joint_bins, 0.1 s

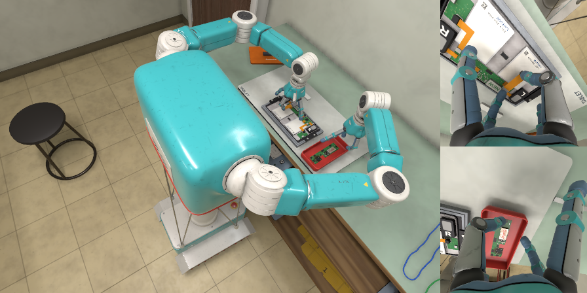R joints 75 44 -63 84 -99 94 -11, 528 -200 67, 1 -3 -100, -43 -90 3, 39, tips 0 -26 123, 95 0 109, 0 27 123, -95 0 110. L joints 82 29 -70 93 -96 92 -97, 438 46 66, 0 1 -100, -100 -6 0, 38, tips 0 24 123, 77 0 121, 0 -27 123, -76 0 122. Torso joints 399. Base. Camera -171 -426 889, 27 44 -85, 88 -48 3

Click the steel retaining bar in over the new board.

128 132 128 119 130 126 101 80 128 128 128 128 128 128 128 128 128 128 128 128 130 121 127 119 128 128 127 47 128 128 128 128 128 128 128 128 128 128 128 128 128 128 128 128
